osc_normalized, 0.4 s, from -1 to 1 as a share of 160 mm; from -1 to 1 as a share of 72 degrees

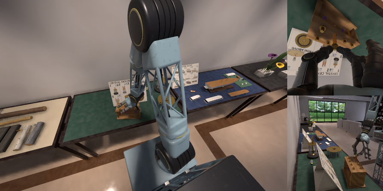R 574 89 219, 44 15 -88, -24 97 4, 9, tips 0 -18 176, 30 101 174, 0 14 178, -30 101 174. Base. Head -22 48. Camera 13 174 963, 62 -25 -74, -38 -93 0

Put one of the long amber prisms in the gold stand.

[0.000, -0.002, 0.292, 0.000, 0.000, 0.000, 1.00, 0.000, 0.005, -0.006, 0.000, -0.015, 0.008, 0.000, -0.021, -0.011, 0.000, -0.015, 0.008, 0.000, 0.000, 0.000, 0.000, 0.000]
